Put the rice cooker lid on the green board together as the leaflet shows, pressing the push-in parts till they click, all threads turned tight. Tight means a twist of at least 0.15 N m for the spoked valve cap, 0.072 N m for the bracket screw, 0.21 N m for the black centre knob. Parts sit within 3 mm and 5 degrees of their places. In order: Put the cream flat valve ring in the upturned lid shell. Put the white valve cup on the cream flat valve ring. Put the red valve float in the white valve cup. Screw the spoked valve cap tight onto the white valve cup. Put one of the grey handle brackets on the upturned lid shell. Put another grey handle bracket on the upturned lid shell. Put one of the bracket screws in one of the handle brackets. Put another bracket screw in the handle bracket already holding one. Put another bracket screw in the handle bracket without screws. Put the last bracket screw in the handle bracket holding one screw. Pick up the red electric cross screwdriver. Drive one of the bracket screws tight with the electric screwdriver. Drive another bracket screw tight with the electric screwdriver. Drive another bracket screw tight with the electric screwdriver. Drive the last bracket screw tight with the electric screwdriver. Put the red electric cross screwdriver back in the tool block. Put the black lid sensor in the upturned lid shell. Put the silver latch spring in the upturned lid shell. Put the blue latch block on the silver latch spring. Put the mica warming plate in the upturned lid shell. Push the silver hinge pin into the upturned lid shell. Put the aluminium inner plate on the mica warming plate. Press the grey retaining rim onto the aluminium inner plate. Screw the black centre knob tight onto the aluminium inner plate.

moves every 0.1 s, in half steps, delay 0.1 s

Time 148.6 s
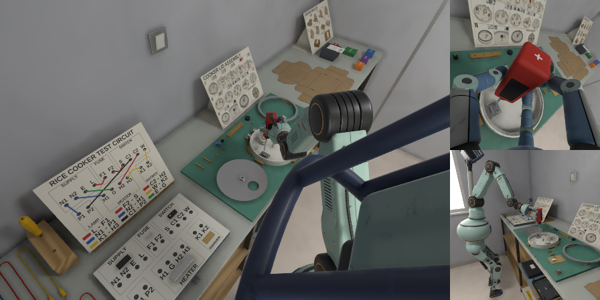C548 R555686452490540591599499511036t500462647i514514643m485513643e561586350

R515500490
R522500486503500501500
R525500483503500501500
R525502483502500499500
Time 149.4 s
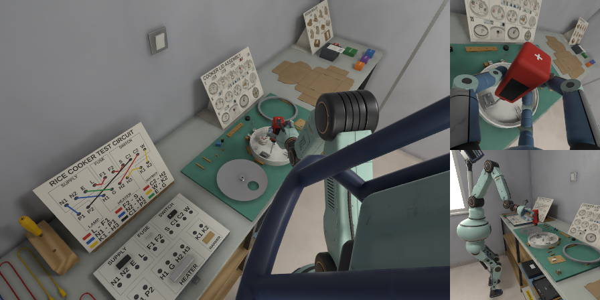C548 R563689447490537592599498511036t500462647i514514643m485513643e565586351

R500514500
R500508500
hold
hold
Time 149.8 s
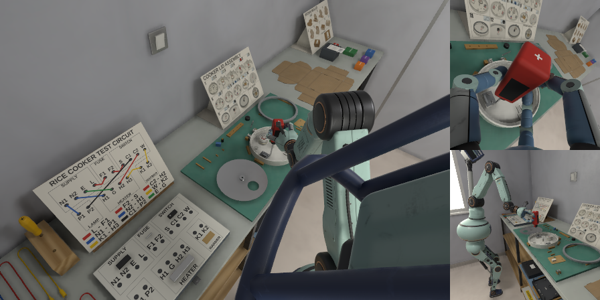C548 R563690447490537592599498511036t500462647i514514643m485513643e565587353

R499498498
hold
R497498499
R496500500
hold
R497498499
R497498499
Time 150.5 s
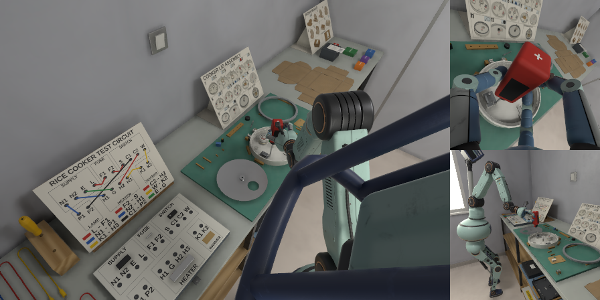C548 R562690447490538592599498511036t500462647i514514643m485513643e564587353

R497498499
R496498500
hold
R498500501
